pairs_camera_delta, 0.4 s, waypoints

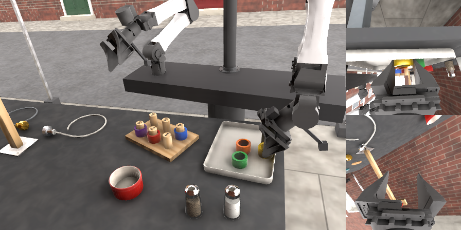R -208 -180 958, -44 71 -54, 62 -19 -76, 75. L 279 105 786, -60 60 53, -21 52 -83, 44. Camera 544, -10 -85 -51

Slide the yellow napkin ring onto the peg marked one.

R: position x=+0 y=+0 z=+0 | L: position x=-4 y=-34 z=-18 rotation rx=+0.8 ry=+0.1 rz=-0.3 grip=-10
